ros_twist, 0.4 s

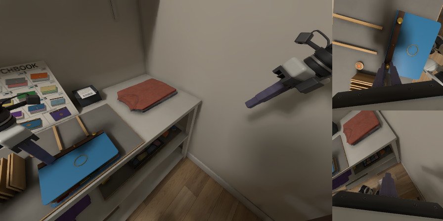R 457 -343 186, 31 33 -89, 10 -94 -31, 0. L 360 387 67, 0 0 -100, -44 -90 0, 15. Base. Camera 154 -6 438, 75 -5 -66, -7 -100 0

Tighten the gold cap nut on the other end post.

right_twist: {linear: {x: 0.000, y: 0.000, z: 0.000}, angular: {x: 0.00, y: 0.00, z: 0.00}}
right_gripper: {position: 0.000}
left_twist: {linear: {x: 0.000, y: 0.000, z: 0.000}, angular: {x: 0.00, y: 0.00, z: -2.08}}
left_gripper: {position: 0.000}
cmd_vel: {linear: {x: 0.000, y: 0.000}, angular: {z: 0.000}}
